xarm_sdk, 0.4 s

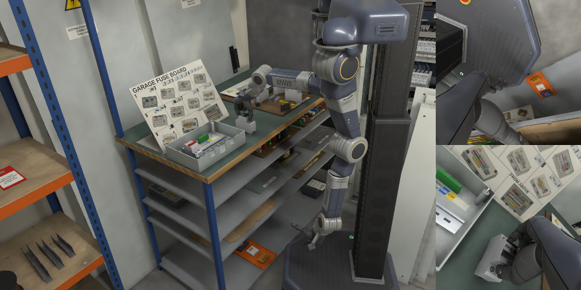R 415 -161 932, -6 -9 -99, 85 -53 0, 25, tips 15 19 124, 15 73 125, 6 44 69, -9 40 61, -21 40 55. L 171 92 512, 72 -58 -38, 49 6 87, 96, tips 15 12 123, 21 -106 124, 4 -106 125, -13 -107 122, -28 -104 102. Base. Camera 162 1231 1616, 23 -84 -50, -97 -21 -10
right.set_servo_cartesian([414.9, -161.1, 931.7, -179.9, 6.0, 58.1])
right.set_gripper_position(218)
right.move_thumb(15.0, 18.8, 124.3)
right.move_index(15.1, 73.5, 125.4)
right.move_middle(6.3, 43.5, 69.1)
right.move_ring(-9.4, 40.0, 61.2)
right.move_little(-20.6, 39.9, 55.3)
left.set_servo_cartesian([170.5, 92.3, 512.5, 113.4, 19.0, 59.5])
left.set_gripper_position(850)
left.move_thumb(15.1, 12.0, 123.1)
left.move_index(21.1, -105.7, 124.2)
left.move_middle(4.0, -106.2, 125.3)
left.move_ring(-12.5, -106.9, 121.6)
left.move_little(-28.1, -104.4, 102.2)
base.move(0.0, 0.0, 0.0)

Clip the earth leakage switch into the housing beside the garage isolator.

right.set_servo_cartesian([422.4, -151.0, 1003.1, -179.9, 6.1, 58.1])
right.set_gripper_position(89)
right.move_thumb(15.8, 34.7, 121.2)
right.move_index(17.0, 58.4, 122.3)
right.move_middle(6.3, 43.5, 65.2)
right.move_ring(-9.9, 40.5, 58.0)
right.move_little(-20.6, 40.1, 52.7)
left.set_servo_cartesian([170.7, 92.5, 512.5, 113.4, 19.0, 59.5])
